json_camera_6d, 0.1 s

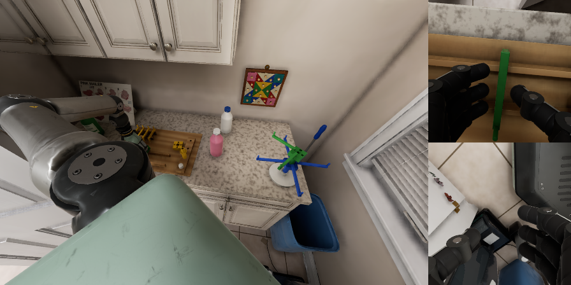R 239 964 620, -1 68 74, -71 -52 47, 40, tips 0 -30 145, 23 28 146, 0 28 146, -23 28 146. L -433 64 820, 4 74 67, -99 -7 14, 22, tips 0 21 145, 23 -19 147, 0 -19 147, -23 -19 147. Base. Head 45 48. Camera 1664, 0 -67 -74
{"right": {"position": [0.239, 0.964, 0.620], "rotation": [-0.702, 0.521, -0.485, -0.712, -0.520, 0.472], "gripper": 0.040, "thumb": [0.000, -0.030, 0.145], "index": [0.023, 0.028, 0.146], "middle": [0.000, 0.028, 0.146], "ring": [-0.023, 0.028, 0.146]}, "left": {"position": [-0.433, 0.064, 0.820], "rotation": [-0.155, 0.667, -0.729, -0.987, -0.075, 0.141], "gripper": 0.022, "thumb": [0.000, 0.021, 0.145], "index": [0.023, -0.019, 0.147], "middle": [0.000, -0.019, 0.147], "ring": [-0.023, -0.019, 0.147]}, "base": [0.000, 0.000, 0.000], "head": [0.780, 0.838]}

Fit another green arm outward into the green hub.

{"right": {"position": [0.239, 0.964, 0.620], "rotation": [-0.702, 0.521, -0.485, -0.712, -0.520, 0.471], "gripper": 0.040, "thumb": [0.000, -0.030, 0.145], "index": [0.023, 0.028, 0.146], "middle": [0.000, 0.028, 0.146], "ring": [-0.023, 0.028, 0.146]}, "left": {"position": [-0.433, 0.070, 0.829], "rotation": [-0.159, 0.669, -0.726, -0.987, -0.078, 0.144], "gripper": 0.022, "thumb": [0.000, 0.021, 0.145], "index": [0.023, -0.019, 0.147], "middle": [0.000, -0.019, 0.147], "ring": [-0.023, -0.019, 0.147]}, "base": [0.000, 0.000, 0.000], "head": [0.778, 0.838]}
